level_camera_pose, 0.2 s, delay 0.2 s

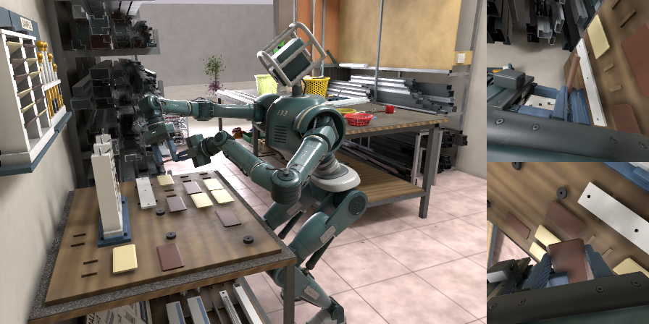R -286 366 1224, 27 93 -26, -86 35 37, 57. L -253 366 1248, -86 36 37, 28 93 -26, 4. Base. Camera 532, -1 30 95, 100 3 0
R429592556527593474414535537057 L437592562414536537528593474004 B500500500

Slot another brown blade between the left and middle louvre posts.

R428591556527593474414535537074 L437592562414536537528593474000
